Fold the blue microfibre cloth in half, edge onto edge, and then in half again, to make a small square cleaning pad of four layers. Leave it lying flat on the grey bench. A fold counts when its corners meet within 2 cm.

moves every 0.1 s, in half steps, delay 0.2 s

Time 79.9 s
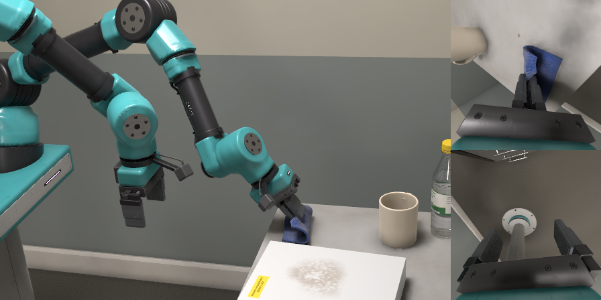C526 R448688567499600500470500405094 L526720603560579489424561523004

hold
hold
hold
L499500504500498497500
L496502509498492496500
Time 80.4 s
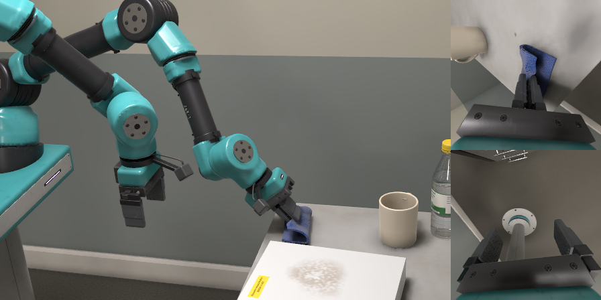C526 R448688567499600500470500405094 L525720604563577489426563524004

L489506514499488494500
L485506516499484494500
L484506515498484493500
L483506510498486493500
L486506505496490495500
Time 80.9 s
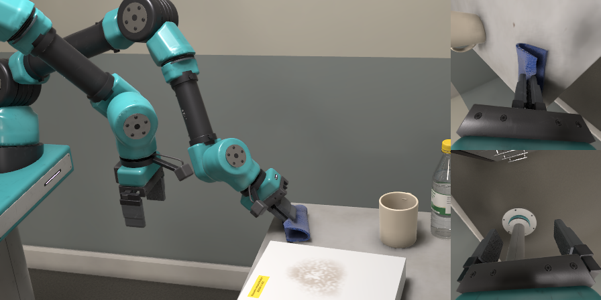C526 R448688567499600500470500405094 L522722607567574495427567514004

L490504503
L496502502498498499500
hold
hold
L500504500498500499500
